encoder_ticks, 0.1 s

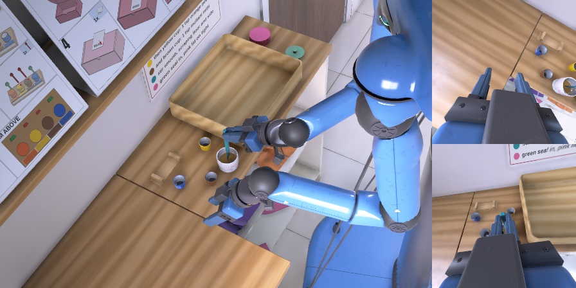R joints -50 -7 105 -57 -71 70, 472 -28 137, 85 -22 -47, -25 -97 0, 11. L joints 0 -17 122 0 -65 0, 470 215 118, 65 0 -76, 0 -100 0, 54. Torso joints 756. Base. Camera 139 1037 1554, 20 -57 -79, -97 -21 -10
1484,1966,3243,1402,1237,2843,11,2047,1854,3435,2049,1313,2048,54,756,0,0,2048

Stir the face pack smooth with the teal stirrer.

1496,1992,3216,1405,1247,2837,0,2048,1854,3435,2049,1314,2048,54,756,0,0,2048
